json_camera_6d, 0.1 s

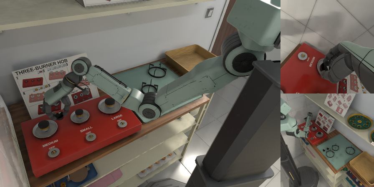R -375 95 910, -12 76 64, -89 20 -40, 26, tips 20 33 148, 32 80 150, 8 78 149, -14 52 68. Base. Camera 909, 9 -75 -65
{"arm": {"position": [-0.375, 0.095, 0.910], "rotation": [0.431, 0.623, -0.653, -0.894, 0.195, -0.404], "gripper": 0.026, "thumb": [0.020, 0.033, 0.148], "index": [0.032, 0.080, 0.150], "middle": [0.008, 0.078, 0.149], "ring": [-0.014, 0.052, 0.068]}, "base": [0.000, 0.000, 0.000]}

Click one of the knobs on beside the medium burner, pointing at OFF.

{"arm": {"position": [-0.381, 0.103, 0.895], "rotation": [0.566, 0.577, -0.589, -0.815, 0.287, -0.503], "gripper": 0.011, "thumb": [0.024, 0.064, 0.137], "index": [0.029, 0.061, 0.144], "middle": [0.008, 0.064, 0.144], "ring": [-0.014, 0.052, 0.068]}, "base": [0.000, 0.000, 0.000]}
